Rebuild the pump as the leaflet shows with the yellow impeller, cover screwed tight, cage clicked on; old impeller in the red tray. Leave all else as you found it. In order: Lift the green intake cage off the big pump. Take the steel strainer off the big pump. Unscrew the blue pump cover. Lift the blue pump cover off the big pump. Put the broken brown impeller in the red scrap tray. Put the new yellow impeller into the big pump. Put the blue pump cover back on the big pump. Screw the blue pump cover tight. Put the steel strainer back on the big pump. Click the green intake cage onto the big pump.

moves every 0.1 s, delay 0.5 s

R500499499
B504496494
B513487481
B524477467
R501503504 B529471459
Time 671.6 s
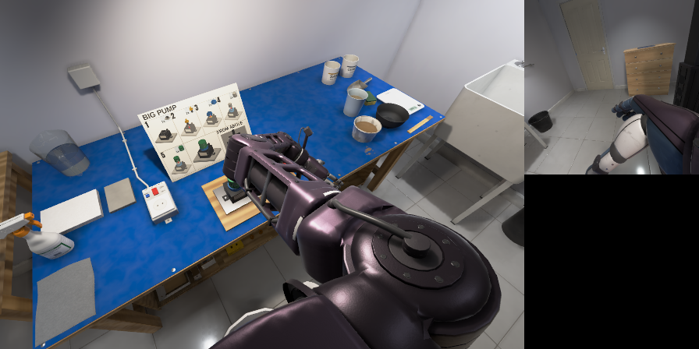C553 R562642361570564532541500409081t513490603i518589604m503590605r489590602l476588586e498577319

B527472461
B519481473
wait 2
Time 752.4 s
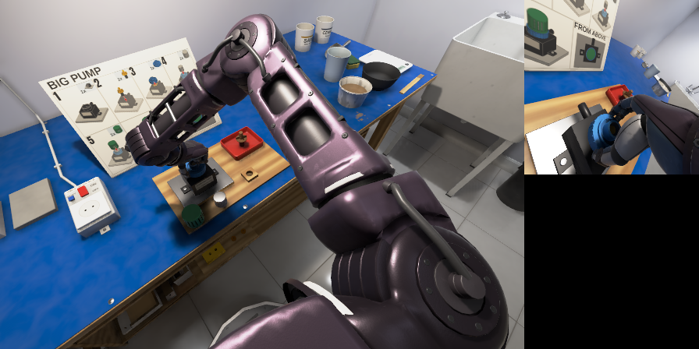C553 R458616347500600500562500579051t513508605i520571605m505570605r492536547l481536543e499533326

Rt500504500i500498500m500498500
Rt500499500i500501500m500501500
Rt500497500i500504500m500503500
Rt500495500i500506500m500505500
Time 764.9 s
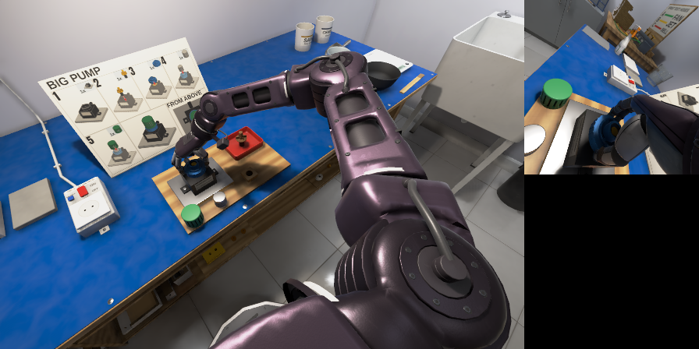C553 R458617346501600500401501488050t513508605i520570605m505571605r492534551l482533546e538543336

R501500501501546500500t503533493i499482498m500480496r500500501l500500501
R501500501501553500500t505546483i498474495m499472491r500501499l500501499
R501500500501555500500t504543485i498475495m499473492r500501498e474514500
R501500500501556500500t503539487i497478496m499476493l500501498e461501499
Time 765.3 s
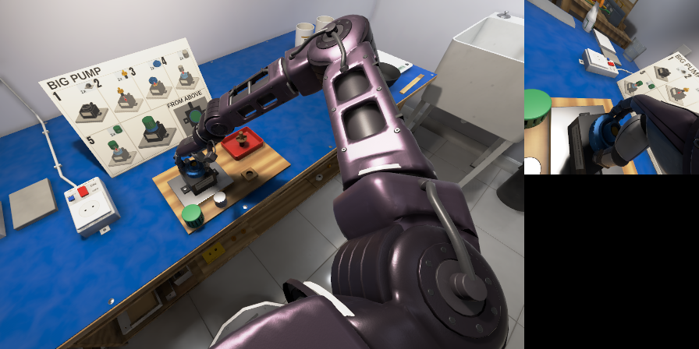C553 R458617346501600500403501523053t512507605i520572605m505572605r492534549l482534544e537537335

R501500499500555500500t502533491i498483497m499481495r500501498
R501500499500555499500t501526495i498487499m499486497r500501498l500501498
R501500499500555499500t499516498i498492500m499490499e436462483
R502500499501555499500t499507499i498496500m499494499r500501498l500501498e434461476
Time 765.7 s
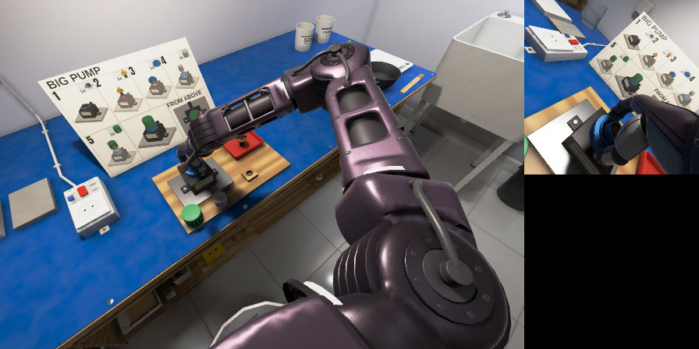C553 R458617346500600499437501578048t513510605i521570605m506571605r491535550l482534545e534547336

R502500498501552499500t501500500i498501500m499498500r500500499l500500499e448476475
R502499498500534500500t504502500i498500500m499497500r500499502l501498502e468489483
R499498499500514500500t507508500i499495500m499494499r500498504l501498504
Rt507521498i499488499m499488498
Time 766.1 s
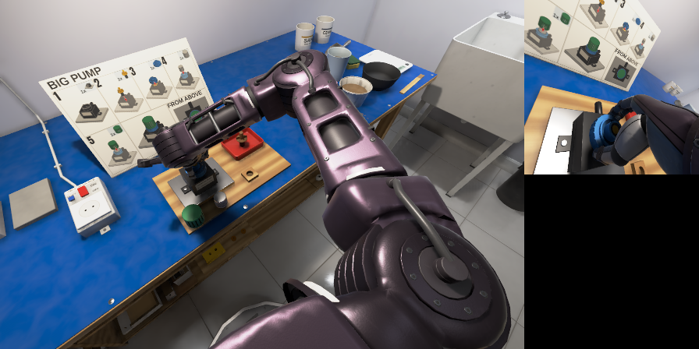C553 R458617346500600499511501599049t513509605i521570605m506572605r491536548l481535543e512540332

Rt506537491i498480497m499481495l500500501
Rt507548484i498475495m499476493r500501499l500500499
R499499498500507500500t506545485i498477495m500478493r500501498e495500497
R500500499500520500500t506541487i498478496m500479494l500501498e484498490
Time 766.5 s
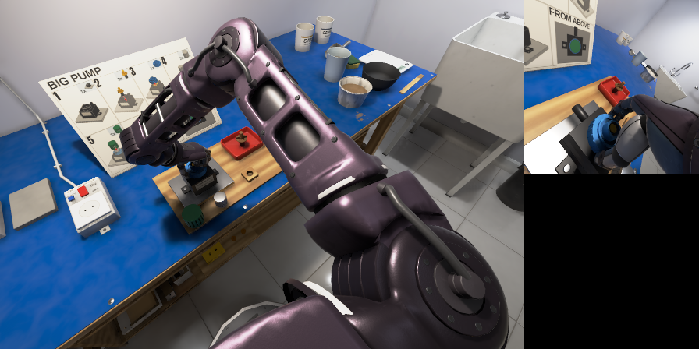C553 R458617347500600500565500576053t511506604i520572605m506571605r492535549l482534544e497534325

R499499499500523500500t507535491i497483497m500483495r500501498e481498488
R499499498500514500500t509527495i497487498m499487497
Rt514519498i496491499m499490498r500501498l500500499
Rt514514499i496493500m499492499
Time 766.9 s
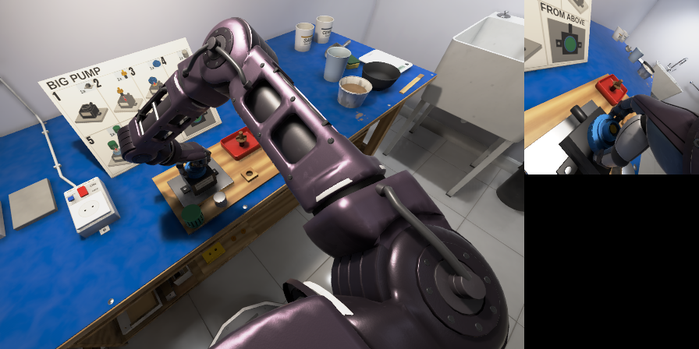C553 R458617346500600500568500574049t511508604i521570605m505569605r492536549l482534545e496534324

Rt511510500i496494500m499493499
Rt507507500i498496500m499496500
Rt500503500i501498500m500498500
Rt497500500i502501500m500501500
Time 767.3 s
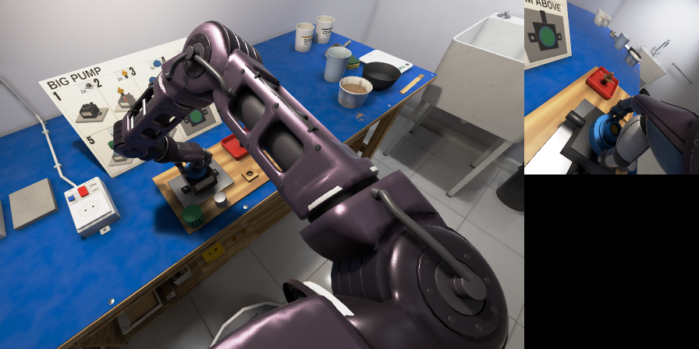C553 R458617347500600500581500558049t506509604i522570605m506571605r492536548l482535543e492533321

Rt498498500i501503500m501503500
Rt499496500i501505500m500505500
Rt502489499i500510499m500511499r500499501l501498502
Rt503492500i499506500m499507500r500498505l501499505
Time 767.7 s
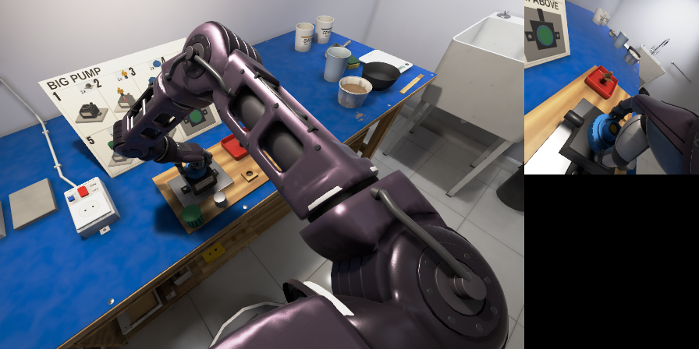C553 R458617346500600500581500558052t510507604i520571605m505571606r492537547l481535543e492534321

Rt503496500i499502500m500502500r500498504l500499503
R500498499500499501500t502501500m500498500r500499506l500500502
R501493499501495502500t502502500m500498500r500499504l500500501
R501486499502490504500r500499504
R501481498502485506500r500500502l500500501
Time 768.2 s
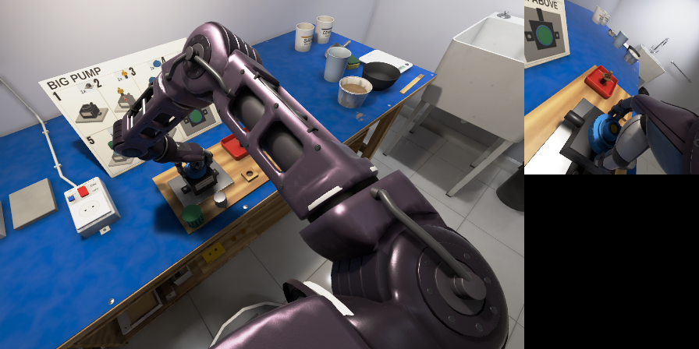C553 R458617346500600500582500558066t509500604i521579605m506579605r492536547l482534544e492534321

R502479498503483507500l500500501
R504482497503483507500r500500501l500500501
R507486495502483507500l500500501
R510491493502483506500l500500501
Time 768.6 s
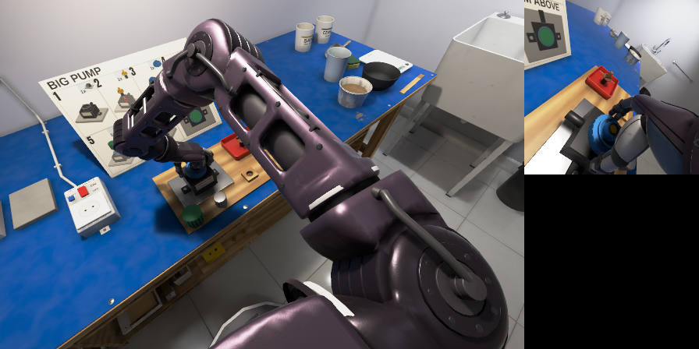C553 R458615347497600501577502564067t512500604i520579605m506579605r492534554l482533547e494530322

R512495492502482507500l501499502e532493510
R513498491502483507500e537503514
R514499491503483507500e539507514
R514499491503483507500e539509512
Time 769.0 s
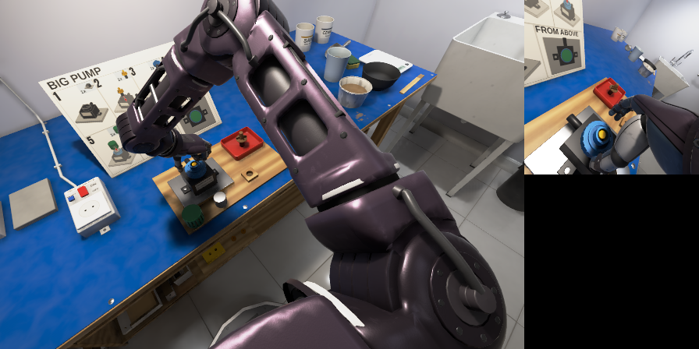C553 R459608346486599502559506581067t513500604i520579605m505579605r492534555l482533548e503520324

R514500490502483507500e542513511
R514500490502483507500e545517510
R515501490502483507500e546520507
R515502490503483508500e550522505
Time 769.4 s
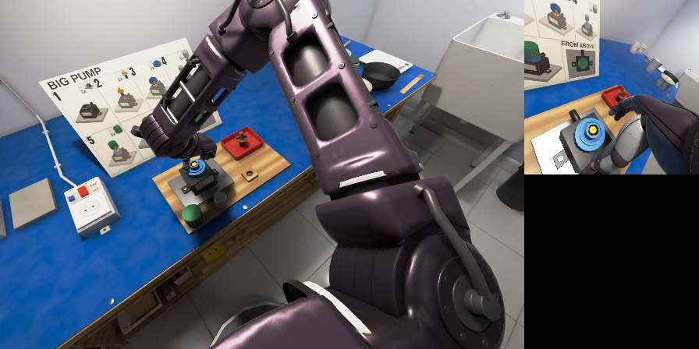C553 R464606343478597501539508592067t513500604i520579605m505579605r492534556l482532550e518519329

R516503490503484510500e550526500
R518505489503485512500e556530496
R519509488503488513500e554537491
R519513488503493515500e549540487
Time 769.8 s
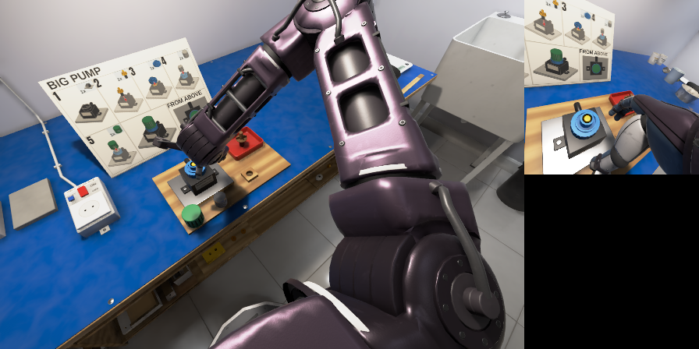C553 R469606339468595498514507599067t513500604i520579605m505579605r492534556l482532550e536526333

R518517489502499516500
R515519490501505515500e530536486
R511520492500509514500e517534489
R509520494500512514500e510532491
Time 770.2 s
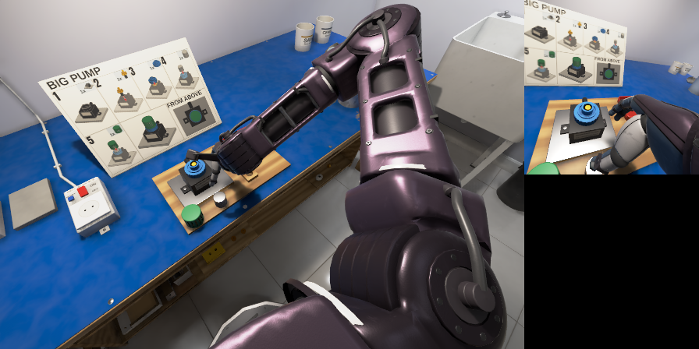C553 R476608335455589493490503599067t513500604i520579605m505579605r492534556l482532550e557538332

R507519494499512513500e506528493
R506516494499510512500e504523494
R505512495500508510500e504519494
R503508497500505506500e502515494
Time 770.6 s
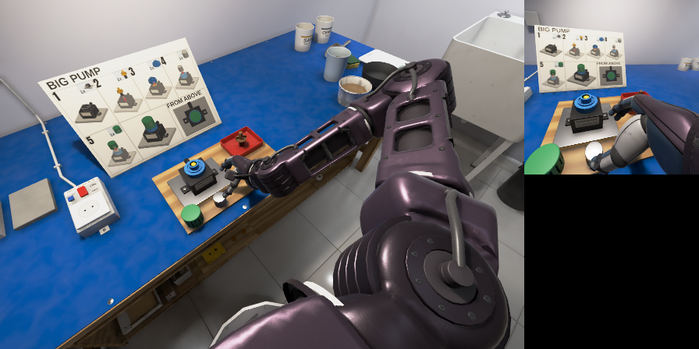C553 R483615331437578496491499600067t513500604i520579605m505579605r492534556l482532550e570554327

R501504498e504507496
R500501499500501500500
hold
hold
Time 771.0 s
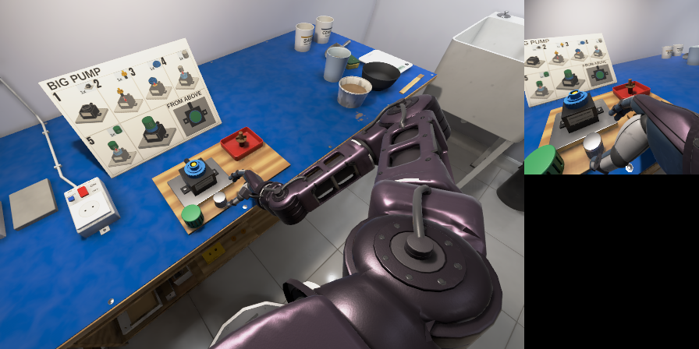C553 R485622329424565506507500600067t513500604i520579605m505579605r492534556l482532550e571564324

R489508501t500507500i500495500m500495500e492511501
R479515502e483522501
R475518502i500495500m500495500e481524501
R478515501500501501500t500501500i500499500m500499500e484522499
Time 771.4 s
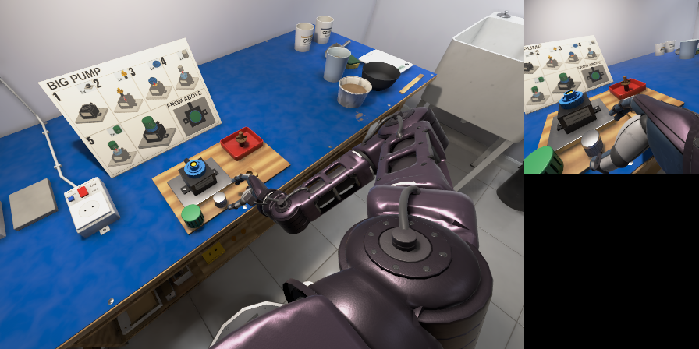C553 R486623329422562508511500599067t513500604i520579605m505579605r492534556l482532550e572566323

R487510500t500512500i499494500m500494499r500500499l500501499e491515498
R494505500500500500500t500502500i500497500m500497500l500501500e498508497
Rt501513499i499494500m500494499l500500499
Rt500496500i500501500m500500501l500500501
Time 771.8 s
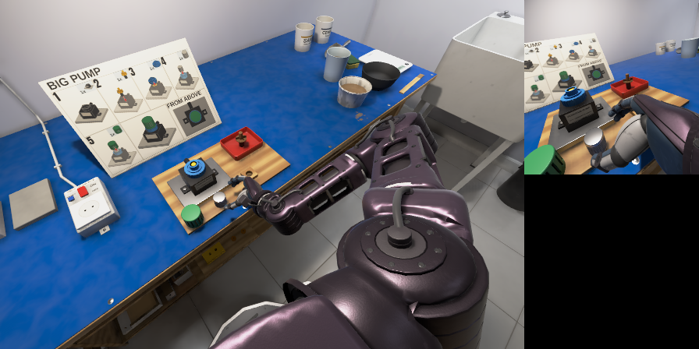C553 R481627330422562508511500599057t513505604i520575605m505575605r492534556l482532550e566573324

Ri500501500r500500501
hold
Rm500501500
Rt500512500i500488500m500488500
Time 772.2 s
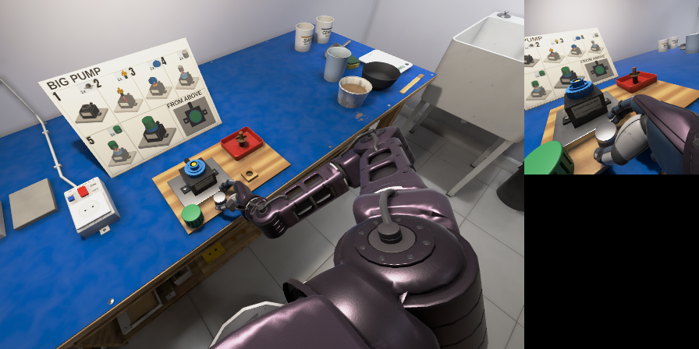C553 R476631330422562509511500599046t513511604i520570605m505570605r492534555l482533549e564577323

hold
Rt500512500i500488500m500488500
Rt500503500i500498500m500498499r500500499
Rt501507498i500498499m500497498r500500498l500500498
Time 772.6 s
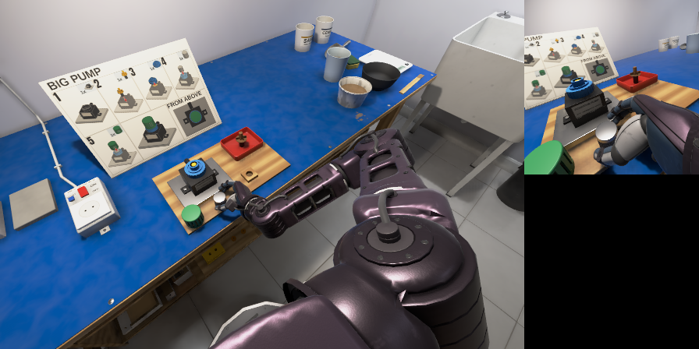C553 R476631330422562509511500599050t513508604i520571605m505570606r492534556l482533550e564577323

Rt501512497i499496499m500496498r500500497
R499492499l501500498
R499479499500499500500t500512498i499494499m500493498r500500498l501500498e511496497
R499464499500497499500t500511498r500500498e517491496
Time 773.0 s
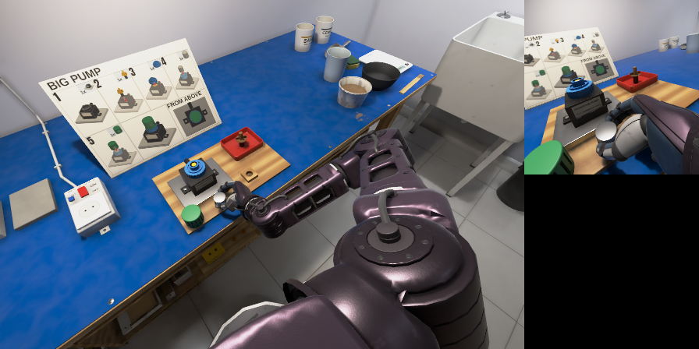C553 R476631330422562509511500599031t513517605i520560606m505560606r492534556l482533550e564577323

R499451500500496499500r500500498l500500498e516481500
R493446506501495499500m499493498r500500498l500500498e508473506
R483451516501495499500
R472465525500495499500r500500498l500500498
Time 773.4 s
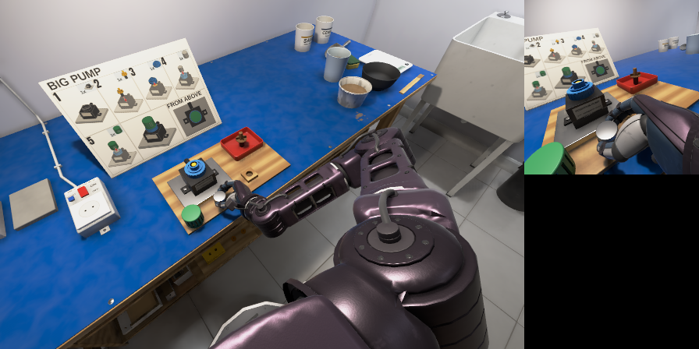C553 R476627330422562508511500599030t513519604i520561605m506561605r492534553l483533548e566576322

R465482532500495500500
R466495532500496500500
R475505524500498500500r500501498l500501499
R485507514500499500500
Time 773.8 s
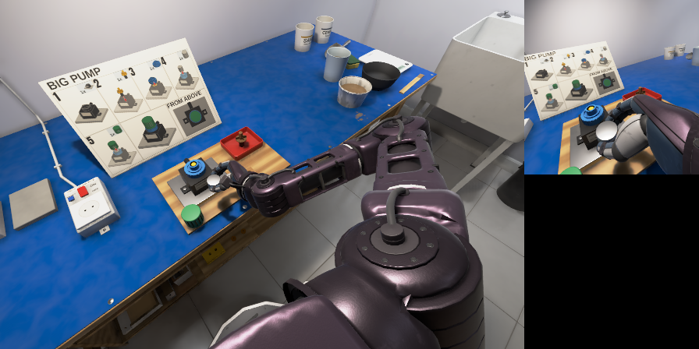C553 R471605334423564503503499600029t513519604i520560605m505560605r492533551l482533546e569567324

R493507505e494499503
Re498499501
R500501499r499501499l500501499
hold
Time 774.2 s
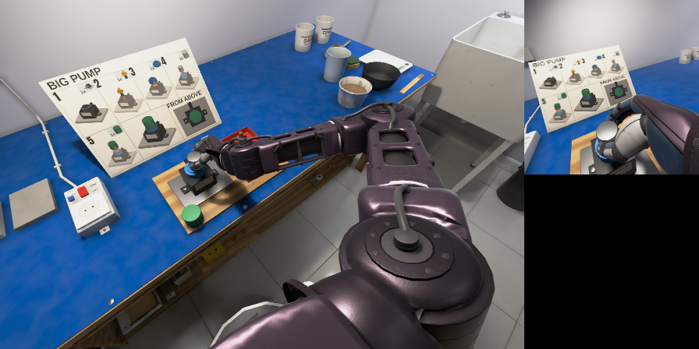C553 R460603345423564499499500600029t512519604i520560605m505560605r492534549l482533544e560566328

hold
hold
R500505499499500499500
R500510499
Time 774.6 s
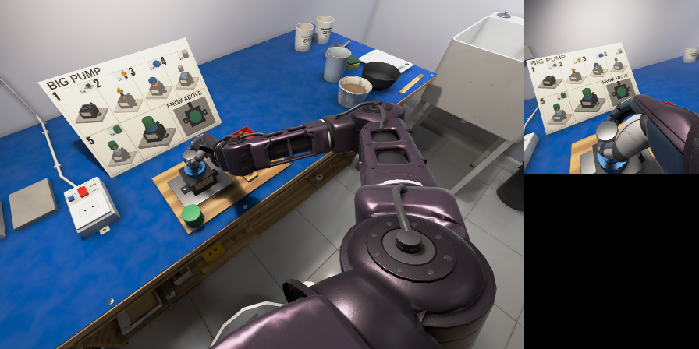C553 R458605347423564499498500600029t512519604i520560605m505560605r492535547l482535543e558567329

R500512499499500500500
R500511499
R500506499
hold
hold
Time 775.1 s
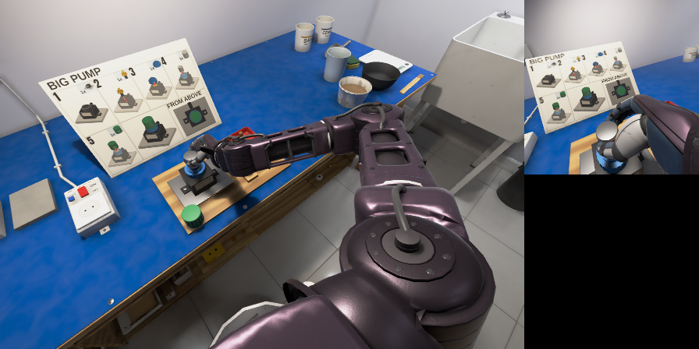C553 R459608347424564498498501600029t512519604i520560605m505560605r491535547l482535543e558568329

Rt500506499i500497499m500497499
R500500499t499500500i500499500m500499500
Rt500498500i500502500m500502500
R501499499t500496500i500504500m500504500
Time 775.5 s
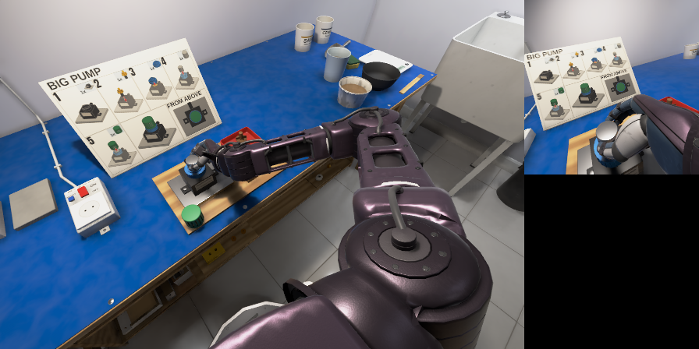C553 R459610347423564498498501600029t513518604i520560605m505560605r491535547l482535543e558569328

Rt500490500i500511500m500511500r500500501l500500501
R501497499t500483500i500518500m500517500r500499505l501498502
R507492499t500486500i500514500m500514500r500499504l500499503
R514486498l501498504
R521483491r500500502l500499504
R523484481500499500500
R517495467r500500502l500500502e516495494
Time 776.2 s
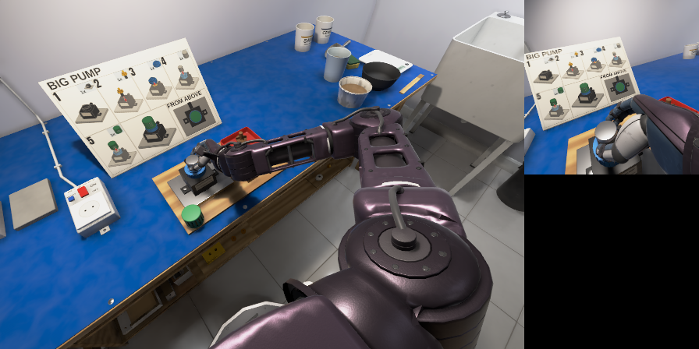C553 R459610346423564498498502600044t512512605i520567605m505568605r491535548l482535543e559569328

R508507456501499501500r500500502
R502514452501499501500l500500501
R502518453500499501500r500500502
R502524461500499501500
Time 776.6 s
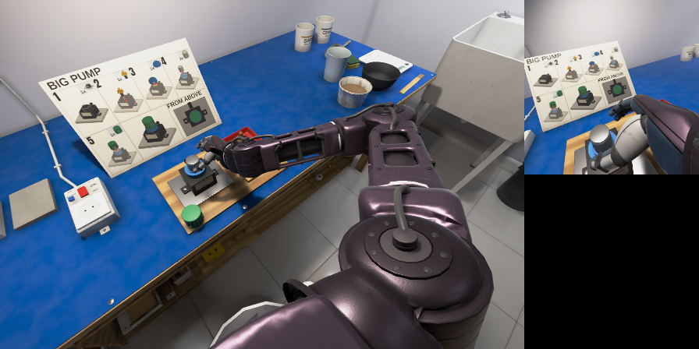C553 R466605344423564498498501600066t512500605i520578605m505579605r491534552l482533548e567565326

R501529472501498501500l501500501
R500529485
R500525494500499501500
R499515499
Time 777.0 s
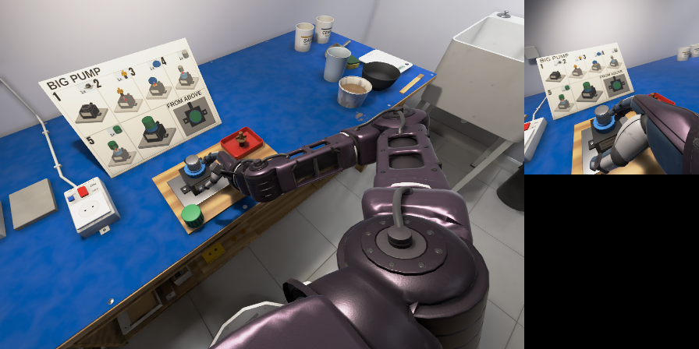C553 R470609324423563497497501600066t512500604i520578605m505579605r491534554l482533549e567571324

R499507500
hold
hold
hold
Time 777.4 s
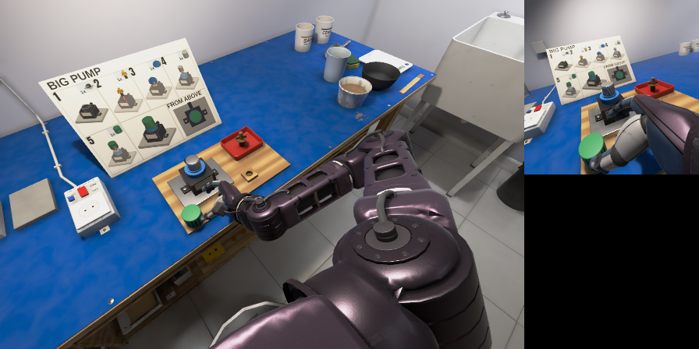C553 R471620317422562496495500600066t512500604i520578605m505579605r491534555l482533550e565579321

R489508499
R478517499e482522495
R473519499e480527492
R477517498
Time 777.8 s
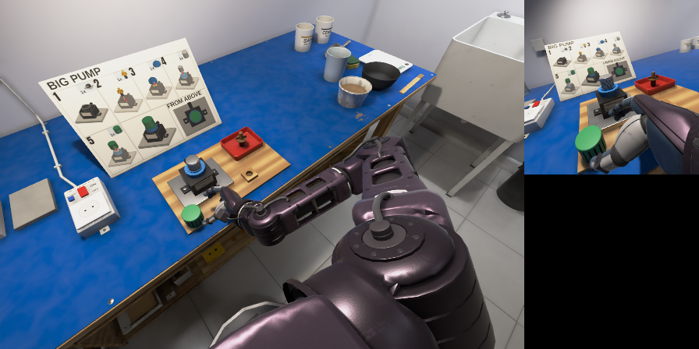C553 R470622317421562496495500600066t512500604i520578605m505579605r491534555l482533550e565580321

R486511498500501500500
R493505499
hold
hold
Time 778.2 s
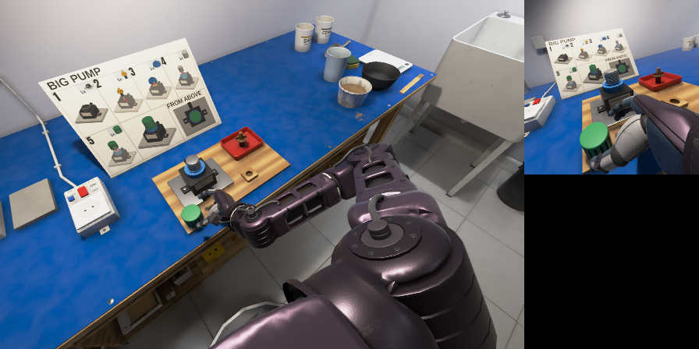C553 R463627317421562496495500600066t512500604i520578605m505579605r491534555l482533550e560587319

R500500499
hold
hold
Rt500512500i500488500m500488500
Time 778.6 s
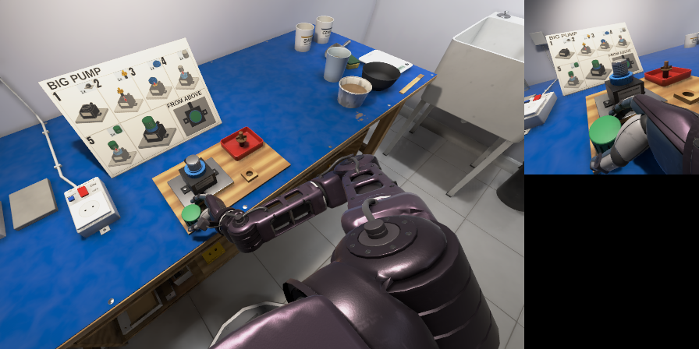C553 R460630317421562497496500600066t512500604i520578605m505579605r491534555l482533550e556590318

hold
Rt500511500i500489500m500488500
Rt500503500
Ri500499500m500499500
Rt501507500i500497500m500498499r500500499l500500499
Rt501513499i499496500m500496499r500500497l500500498
hold
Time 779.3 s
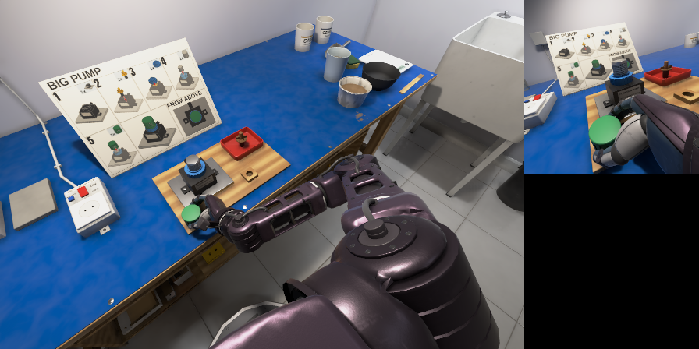C553 R460630317421562497496500600048t512508605i520569605m505569606r491534555l482533550e556590318

R499493500t501513499i499493499m500494499l501500498
R499481499i500492499m500493499r500500498l501500498
R499466499t500512499r500500498
R500453499500500499500r500500498l500500498e498481513
R500447503500501499500e496476516
R499446510500501499500r500500498l500500498e497473516
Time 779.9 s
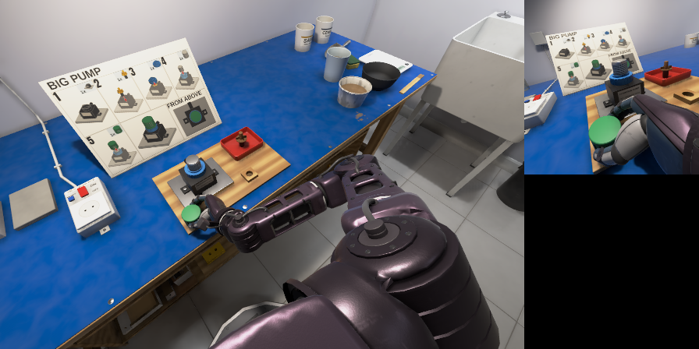C553 R460630317421562496496500600046t513510605i520568606m505568605r492534553l482533548e556590318

R498454523e503470514
R498467538500500499500
R498481548i499494499r500501498l500501499
R499491551501501499500
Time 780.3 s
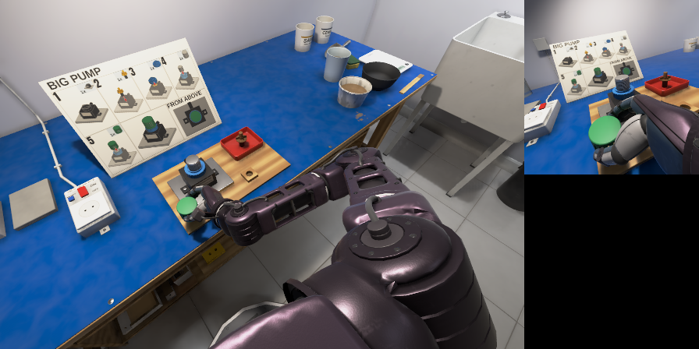C553 R460614317422562497496500600046t512509605i520567605m505568605r492534551l483533546e555583323

R499499545
R499505533
R500508519r500501499l500501499
R500506507
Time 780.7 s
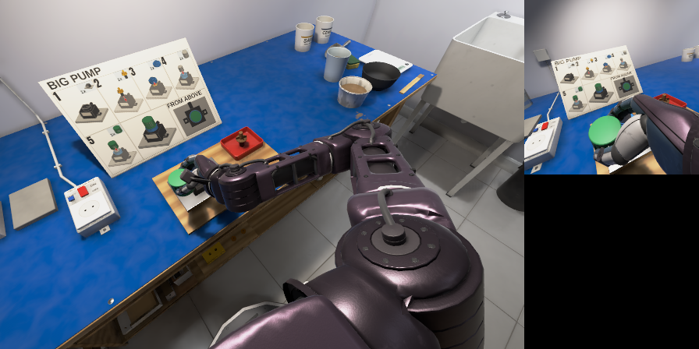C553 R459598329423563497497501600046t512509605i520567605m505568605r492534549l482533545e558572328

R500503501
hold
hold
R499500498
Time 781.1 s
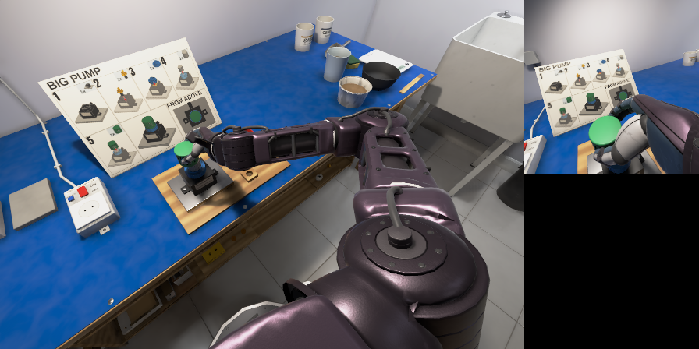C553 R459598346423564498498500600046t512509605i520567605m505568605r492535548l482534544e560569327

hold
R500501499
R500506499e501499500
R501513499500500501500
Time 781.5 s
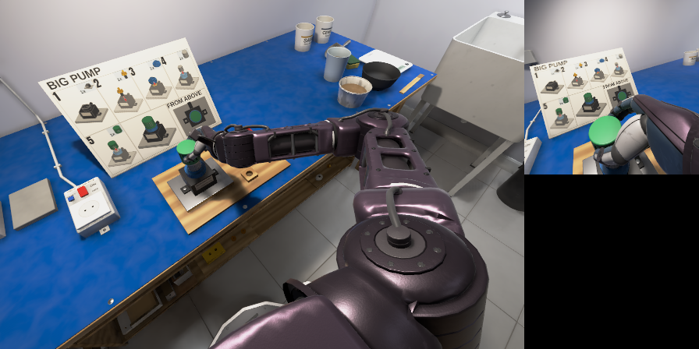C553 R459599347423564498498500600046t512509605i520567605m505568605r492535547l482535543e560570327

R500516499
R500517498
R500515498
R500512499
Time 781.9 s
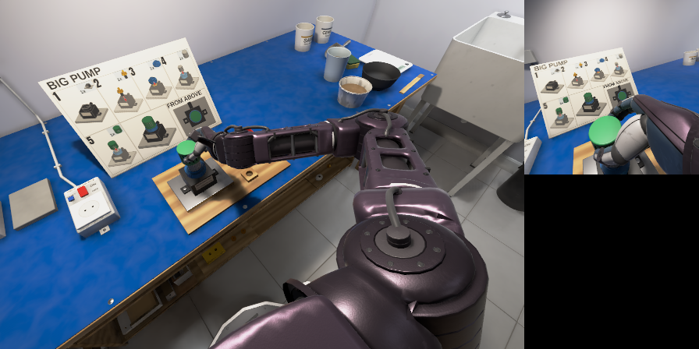C553 R459601347423564498498500600046t512509605i520567605m505568605r492535547l482535543e560570327

R499507499
hold
hold
hold
